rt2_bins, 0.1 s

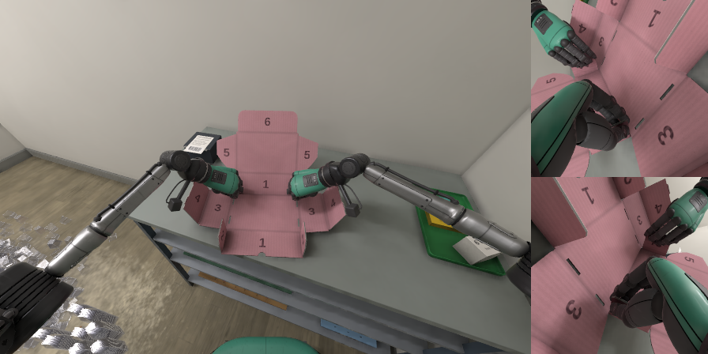R 522 -108 44, 42 -1 -91, -8 100 -5, 0, tips 14 39 124, 20 53 126, 4 52 125, -12 50 122, -27 49 110. L 530 116 47, 42 -1 -91, 13 99 5, 0, tips 15 -40 124, 22 -53 125, 5 -52 126, -13 -51 122, -27 -50 110. Base. Head 0 40. Camera 117 0 533, 71 0 -70, 1 -100 0

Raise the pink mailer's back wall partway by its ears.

0 131 128 130 128 136 129 255 127 125 129 128 130 129 128 129 128 128 128 128 128 128 128 131 128 130 128 136 127 255 127 132 130 128 126 129 128 127 128 128 128 128 128 128 128 128 128 128 128 128
